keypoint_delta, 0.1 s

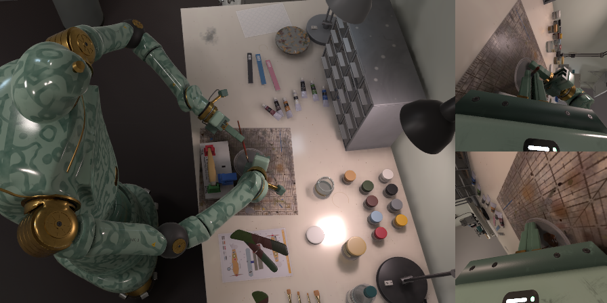R 156 1337 611, 23 67 70, -21 74 -64, 0. L 79 1291 676, 78 44 -44, 15 -82 -55, 4. Base. Camera 1354, 3 90 44, 100 -3 0

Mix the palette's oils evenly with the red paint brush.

R500507501498503498498502497 L503500482500505503501498498 B500500500
